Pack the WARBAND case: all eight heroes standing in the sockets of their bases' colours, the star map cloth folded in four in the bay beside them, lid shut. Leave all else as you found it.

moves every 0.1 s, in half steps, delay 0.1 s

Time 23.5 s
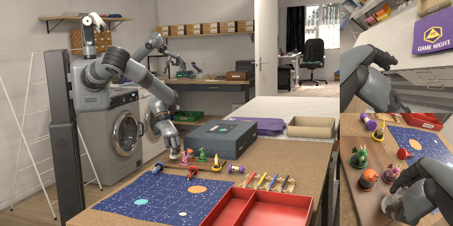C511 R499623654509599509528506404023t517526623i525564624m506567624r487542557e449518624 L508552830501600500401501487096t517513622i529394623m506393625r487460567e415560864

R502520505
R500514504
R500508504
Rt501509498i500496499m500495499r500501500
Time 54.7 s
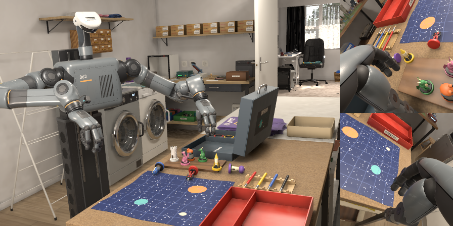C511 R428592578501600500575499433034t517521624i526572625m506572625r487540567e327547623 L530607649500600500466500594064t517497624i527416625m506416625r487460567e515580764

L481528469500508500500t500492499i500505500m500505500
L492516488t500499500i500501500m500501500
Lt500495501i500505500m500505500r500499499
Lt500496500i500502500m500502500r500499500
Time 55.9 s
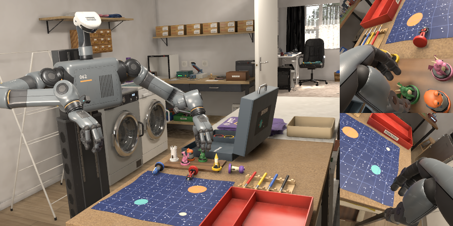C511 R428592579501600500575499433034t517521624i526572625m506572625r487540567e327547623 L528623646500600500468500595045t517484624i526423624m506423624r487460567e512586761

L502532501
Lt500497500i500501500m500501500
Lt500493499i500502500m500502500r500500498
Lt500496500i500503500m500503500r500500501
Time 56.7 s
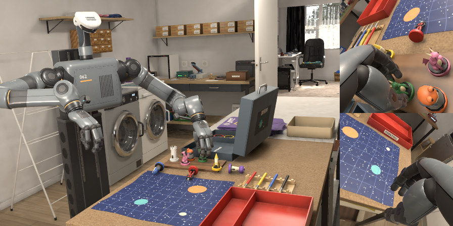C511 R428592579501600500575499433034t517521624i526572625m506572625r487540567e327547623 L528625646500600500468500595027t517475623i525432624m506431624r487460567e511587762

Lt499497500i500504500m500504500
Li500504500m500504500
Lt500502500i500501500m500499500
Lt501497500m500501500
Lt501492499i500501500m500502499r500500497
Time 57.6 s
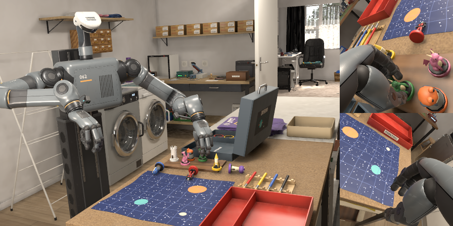C511 R428592579501600500575499433034t517521624i526572625m506572625r487540567e327547623 L528622646501600500466500594023t517472623i525433624m506433624r487460564e511586761

L509418515499482502500t500493498r500500497
L520430542499480502500t500492498r500500497
L531456571502478501500t501491498
L540482591502478501500t501490498i500505499m500505498r500499497
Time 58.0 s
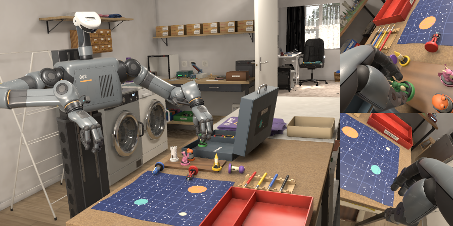C511 R428592578501600500575499433034t517521624i526572625m506572625r487540567e327547623 L531606652500600500454501589022t517473623i525434625m506434625r487460560e513582767

L544498597500482500500
L546504598502482501500t501489498i500506499
L545504595502482501500r500499499
L545506595501482503500
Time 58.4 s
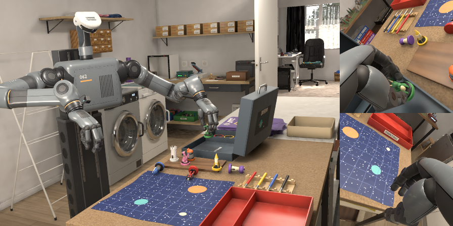C511 R428592579501600500575499433034t517521624i526572625m506572625r487540567e327547623 L540604673501600500440501580022t517472624i525435625m506435624r487459557e508579784

L544506597501482503500
L544504597500482500500
L545504595500484500500
L544504592502484501500
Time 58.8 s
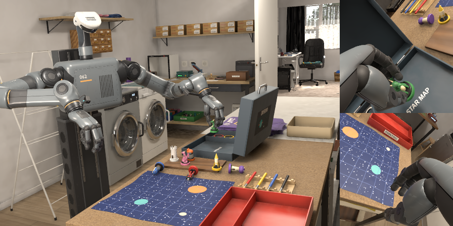C511 R428592579501600500575499433034t517521624i526572625m506572625r487540567e327547623 L549605694500600499430501571021t517472624i525435625m506435625r487458557e499578798

L546504593502482501500
L546504593502482501500e474488534
L546504593502482501500
L543512585502482501500
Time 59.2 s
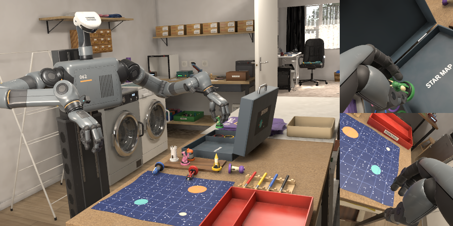C511 R428592579501600500575499433034t517521624i526572625m506572625r487540567e327547623 L559605715500600500421500561021t517472624i525435625m506435625r487458557e491577806

L537528574500486500500
L524548544501492498500
L511564518
L506558505502500501500
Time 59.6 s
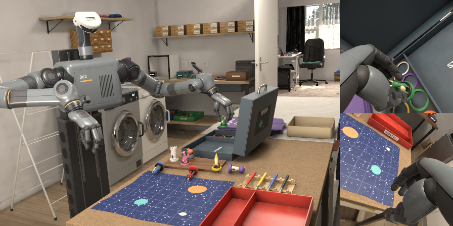C511 R428592579501600500575499433034t517521624i526572625m506572625r487540567e327547623 L565614729500600500415501553021t517472624i525435625m506435625r487458557e485580808

L504542502
L503522499
hold
hold
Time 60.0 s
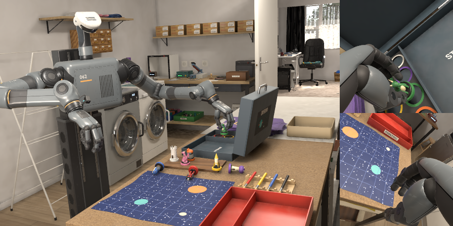C511 R428592579501600500575499433034t517521624i526572625m506572625r487540567e327547623 L565619729500600500416500554021t517472624i525435625m506435624r487458557e485581808

hold
L503518499
L501530498
L501532498
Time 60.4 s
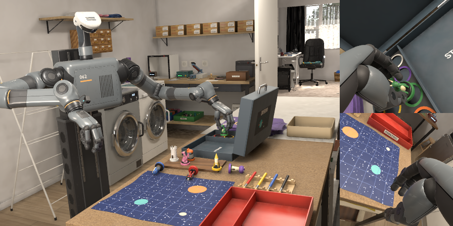C511 R428592579501600500575499433034t517521624i526572625m506572625r487540567e327547623 L564621728500600500416500554021t517472624i525435625m506435625r487458557e484582808

L500530500
L502518501
hold
hold
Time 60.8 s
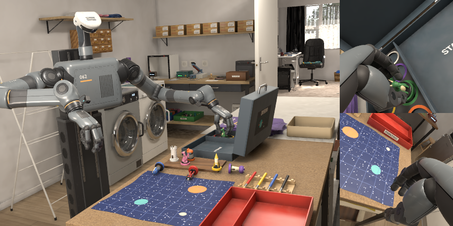C511 R428592579501600500575499433034t517521624i526572625m506572625r487540567e327547623 L564625728500600500416500554021t517472624i525435625m506435625r487458557e484583807

L504508500
L506510501
L508512501
L508512501
L506512501
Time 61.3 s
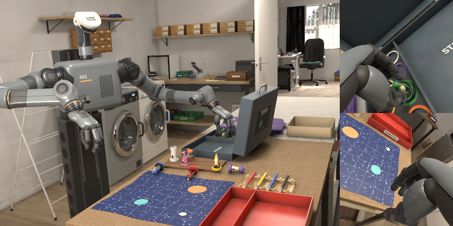C511 R428592579501600500575499433034t517521624i526572625m506572625r487540567e327547623 L565626728500600500416500554021t517472624i525435625m506435625r487458557e484583807

L506512501
R505502502500500500500 L503502503500500500500
R506502501 L504502502
R506502501
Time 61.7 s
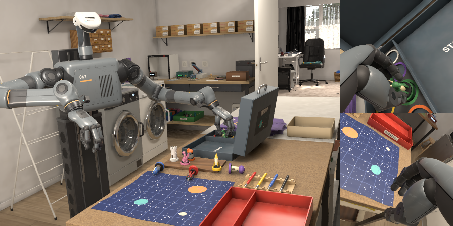C511 R428592579501600499575499433034t517521624i526572625m506572625r487540567e326547623 L565626728500600500415500553021t517473624i525435625m506435624r487458557e484583807

hold
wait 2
L504504500
L503506499
L503510499
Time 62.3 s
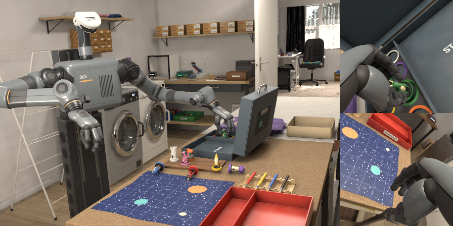C511 R428592579501600499575499433034t517521624i526572625m506572625r487540567e326547623 L565626728500600500415500553021t517473624i525435625m506435624r487458557e484583807

L503512499
hold
L504512500
hold
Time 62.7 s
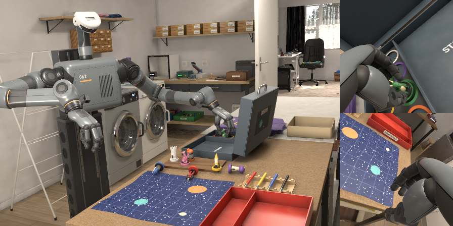C511 R428592579501600499575499433034t517521624i526572625m506572625r487540567e326547623 L565627728500600500415500553021t517473624i525435625m506435624r487458557e484584806

hold
hold
Lt500494498i500503499m500502499
L504508500t500501500i500501500m500501500
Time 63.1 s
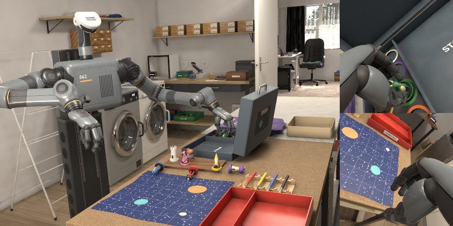C511 R428592579501600499575499433034t517521624i526572625m506572625r487540567e326547623 L565627728500600500415500553022t517473624i525435625m506435624r487458557e484584806

Li500499500m500499500
Lt500501500i500498500m500498500
Lt500502500i500497500m500497500
Lt500503500i500497500m500497500
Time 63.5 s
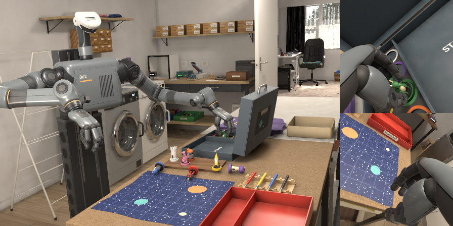C511 R428592579501600499575499433034t517521624i526572625m506572625r487540567e326547623 L565628728500600500415500553026t516475624i525433625m506433624r487458557e484584806

Lt500508500i501492500m500491500r500501504
L502502501t500512500i501488500m500487500r500502506
L502486501500504500500i501489500r500502506
L503466499500508500500r500501505
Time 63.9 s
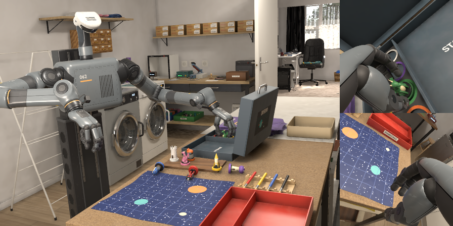C511 R428592579501600499575499433034t517521624i526572625m506572625r487540567e326547623 L565626728501600500416501554048t516485624i526422625m506421625r487460562e484583807

L503448499502512501500r500500504
L501434498501514503500
L493424486501520503500
L481426465500524500500t501499500i500501500m500501500r500500501
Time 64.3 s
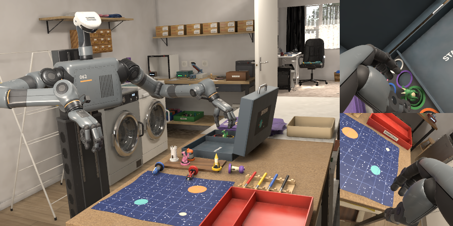C511 R428592579501600499575499433034t517521624i526572625m506572625r487540567e326547623 L563609726500600500424500565052t516488624i527419625m506419625r487460566e487577809

L464456438500524500500
L451490419501522503500
L446506410501522503500
L445508407500522500500
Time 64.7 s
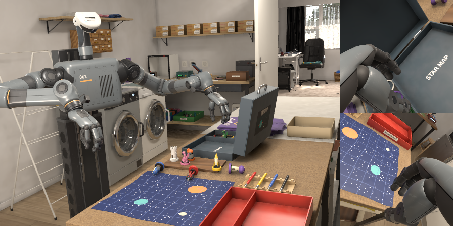C511 R428592579501600499575499433034t517521624i526572625m506572625r487540567e326547623 L554606710500600501435500576051t517487624i527420625m506420625r487460567e493576805

L445510407500520500500
L444510409499520502500
L446508410499520502500
L446508410499522502500
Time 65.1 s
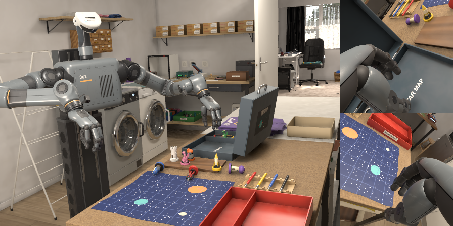C511 R428592579501600499575499433034t517521624i526572625m506572625r487540567e326547623 L541607689500600501447499585051t517487624i527420625m506420625r487460567e502576797

L446508410500522500500
L446508410498520499500
L444508409497520501500
L444510409499522502500
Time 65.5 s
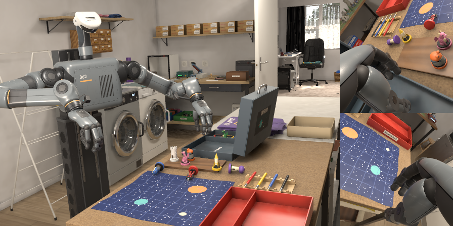C511 R428592579501600499575499433034t517521624i526572625m506572625r487540567e326547623 L528608669500600500461500592051t517487624i527420625m506420625r487460567e509579783

L445510407499522502500
L447508408499520502500
L449508413497520501500
L453508424498518499500
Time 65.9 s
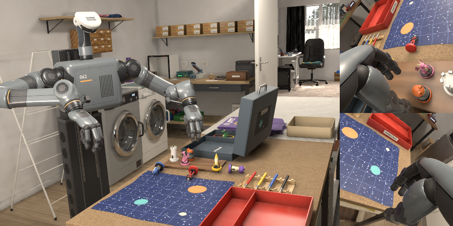C511 R428592579501600499575499433034t517521624i526572625m506572625r487540567e326547623 L516609648500600500476500597051t517487624i527420625m506420625r487460567e513582764

L464506444500514500500
L479504464499508502500
L494504484
hold
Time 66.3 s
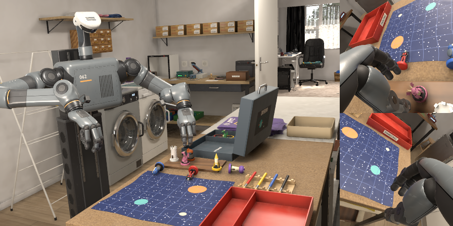C511 R428592579501600499575499433034t517521624i526572625m506572625r487540567e326547623 L510609639500600500483500599051t517487624i527420625m506420625r487460567e514584755

hold
hold
hold
hold
L498528499
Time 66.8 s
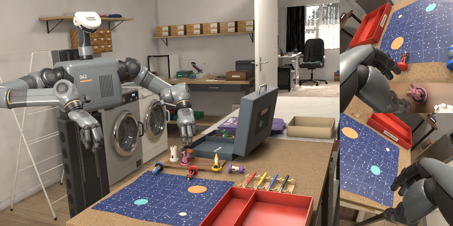C511 R428592579501600499575499433034t517521624i526572625m506572625r487540567e326547623 L510609639500600500483500599051t517487624i527420625m506420625r487460567e513584755

L495550496
L495562496
L495562496t500497500i500503500m500503500
L498554499t500495500i500505500m500505500
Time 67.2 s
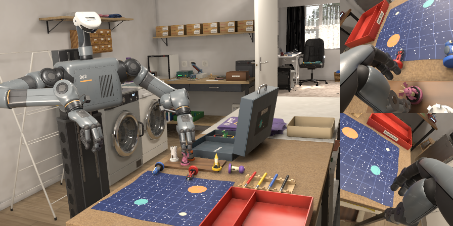C511 R428592579501600499575499433034t517521624i526572625m506572625r487540567e326547623 L509619638500600500483500599051t517487624i527420625m506420625r487460567e511587755

L501540503i500505500m500505500
L504522502t500496500m500504500
L504510502t500496499i500503499
Lt500499500i500501500
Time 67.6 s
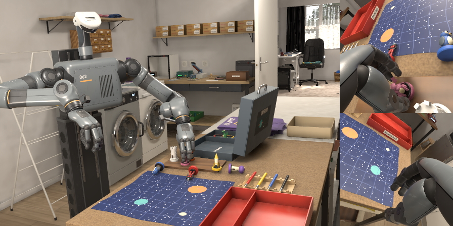C511 R428592579501600499575499433034t517521624i526572625m506572625r487540567e326547623 L508626638500600500483500599040t517482624i526425625m506425625r487460567e510589756

Lt500498500i500502500m500501500
Lt500494499i500504500m500503499r500500498
Lt500496500m500505500r500500501
Lt500496500i500505500r500500501
Lt500497500i500505500m500504500r500500501
